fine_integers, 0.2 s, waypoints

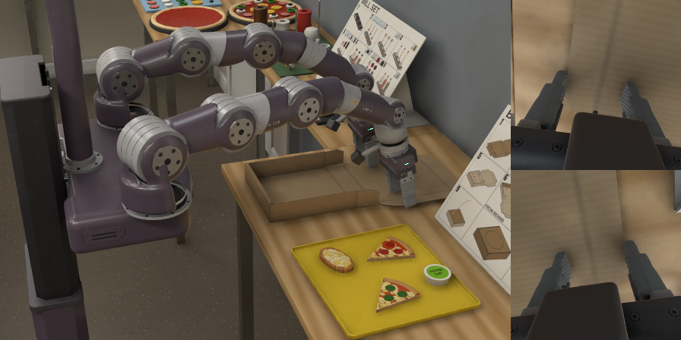R 669 -29 960, 23 -4 -97, 0 -100 4, 65. L 670 176 959, 18 4 -98, 0 -100 -4, 65. Base. Camera -118 -1418 1896, 25 84 -49, 96 -30 -1
66905,-2893,95953,30764,115,3639,6453,66954,17645,95915,-30850,94,-2875,6526,0,0,0

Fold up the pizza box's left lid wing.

66980,-1528,96612,30944,81,3693,5982,66990,16423,96572,-31095,56,-2991,6042,-7,0,-1
